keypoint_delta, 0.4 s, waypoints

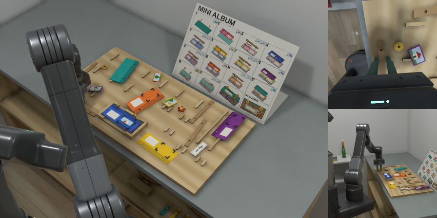R -317 1115 1053, 0 100 0, 61 0 79, 23. Camera 1145, 0 74 68, 100 0 0

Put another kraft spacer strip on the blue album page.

R500500500508500510491500488
